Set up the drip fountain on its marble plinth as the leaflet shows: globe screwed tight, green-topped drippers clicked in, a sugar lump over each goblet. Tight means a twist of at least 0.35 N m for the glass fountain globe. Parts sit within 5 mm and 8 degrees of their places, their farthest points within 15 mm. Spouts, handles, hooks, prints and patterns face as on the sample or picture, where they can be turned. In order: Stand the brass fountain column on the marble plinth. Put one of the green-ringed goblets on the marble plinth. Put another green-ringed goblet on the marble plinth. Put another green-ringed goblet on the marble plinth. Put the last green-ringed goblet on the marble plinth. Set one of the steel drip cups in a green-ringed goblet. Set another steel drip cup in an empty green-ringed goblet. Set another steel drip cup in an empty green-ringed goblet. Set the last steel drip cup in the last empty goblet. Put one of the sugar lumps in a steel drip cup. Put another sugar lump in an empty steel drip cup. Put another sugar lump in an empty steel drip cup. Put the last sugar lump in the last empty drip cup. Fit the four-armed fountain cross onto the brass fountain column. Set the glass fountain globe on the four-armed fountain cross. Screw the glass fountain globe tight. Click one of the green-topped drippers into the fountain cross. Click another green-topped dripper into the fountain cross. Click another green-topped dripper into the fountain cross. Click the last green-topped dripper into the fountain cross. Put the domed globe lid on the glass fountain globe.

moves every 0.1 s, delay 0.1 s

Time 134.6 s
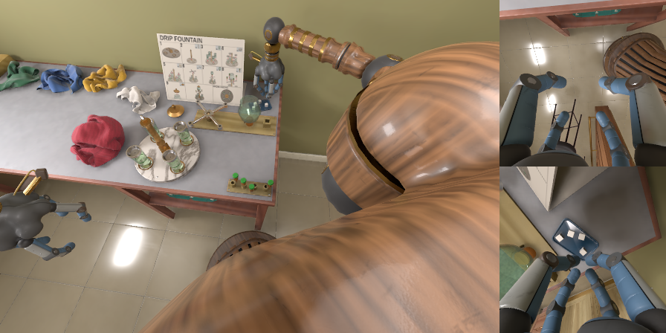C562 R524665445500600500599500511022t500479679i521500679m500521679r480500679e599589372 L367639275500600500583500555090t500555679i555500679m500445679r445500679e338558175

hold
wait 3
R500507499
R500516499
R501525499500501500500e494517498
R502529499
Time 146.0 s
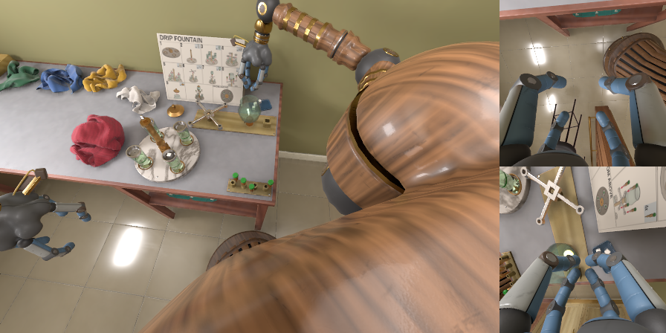C562 R505649437479596484590525536021t500480678i520500678m500520679r480500679e594588375 L367639275500600500583500555090t500555679i555500679m500445679r445500679e338558175

R509536509499507500500
R504528503500506500500
R502518501500504500500
R501508499
hold
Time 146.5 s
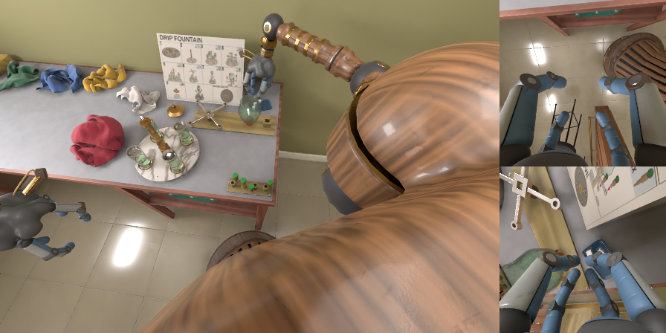C562 R508663440478596483592526528021t500480678i520500678m500520679r480500679e593595374 L367639275500600500583500555090t500555679i555500679m500445679r445500679e338558175

hold
hold
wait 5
R499499498
hold
hold
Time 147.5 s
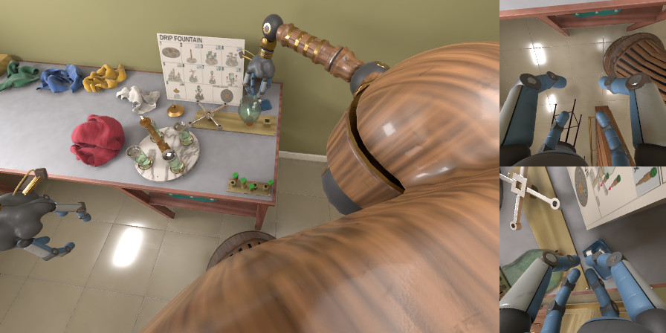C562 R508663440478596484592526528021t500480678i520500678m500520679r480500679e594595374 L367639275500600500583500555090t500555679i555500679m500445679r445500679e338558175

hold
R500509499499502501500
R500519499498504501500e492516498
R500527499496506502500e491519497
R500531500495508502500e490518497
R501529499496506502500
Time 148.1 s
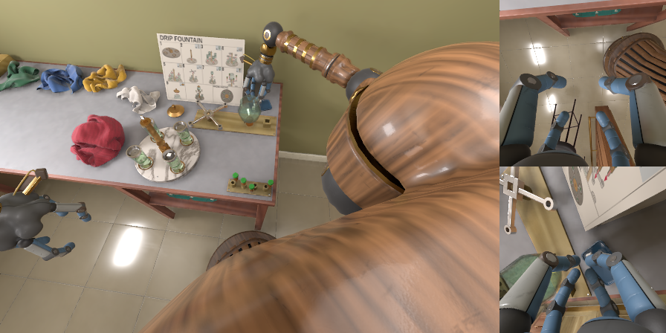C562 R507672440474595481594529520021t500480678i520500678m500520679r480500679e591602372 L367639275500600500583500555090t500555679i555500679m500445679r445500679e338558175

R500523499
R500516499
R500511498
R500505499
hold
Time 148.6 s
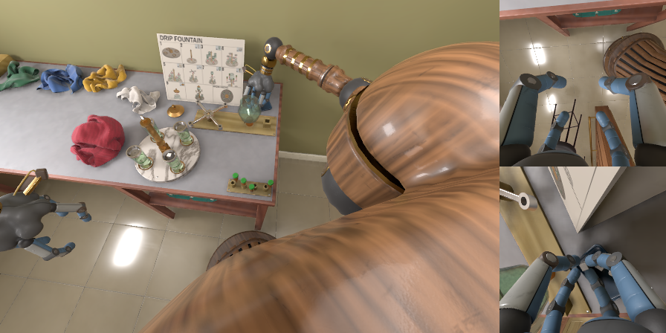C562 R507683440472594479594531516019t500480678i520500678m500519678r480500679e589606371 L367640275500600500583500555090t500555679i555500679m500445679r445500679e338558175

Rm501502501
hold
Rt500502500i498500500m501500501r502500500
Rt500504500i496500500m501497501r504500500
R501500499
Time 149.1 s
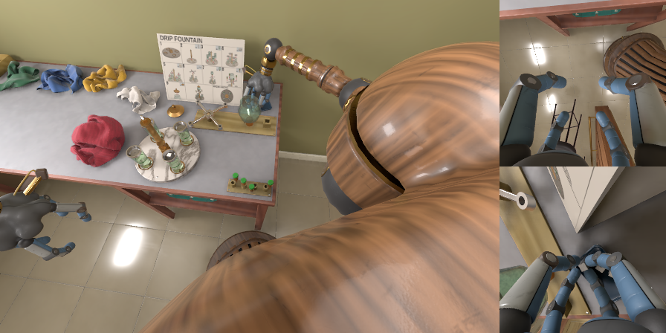C562 R507683440473594479594531516018t500481678i520500678m499518678r481500679e589606371 L367640275500600500583500555090t500555679i555500679m500445679r445500679e338558175

Rt500504500i496500500m500497501r505500500
Rt500499500i496500500m500501500r505500500
Rt500501500i499500500m501500500r501500500
Rt500504498i495500497m500495497r505500497
Rt500507496i491501494m500491495r508500494
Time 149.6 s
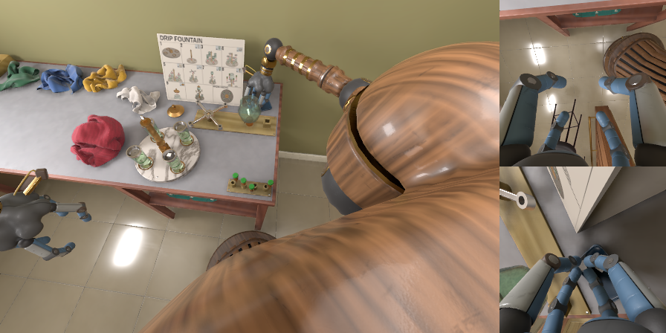C562 R507683440472594480594531516014t500483679i517499679m500516678r484500680e589606371 L367640275500600500583500555090t500555679i555500679m500445679r445500679e338558175

R500499499
R500492499m500492496
R499482499t500505498i492500496
R493471502501500499500
R484463504501500498500
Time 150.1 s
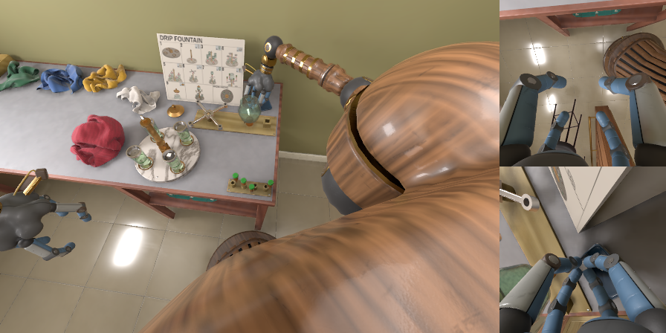C562 R507678440473594480594531516011t500484678i516500678m500515678r485500678e590603372 L367639275500600500583500555090t500555679i555500679m500445679r445500679e338558175

R472462504501500498500
R462466503501500498500
R456471500501500498500
R455474497501501498500
R454477493502501498500
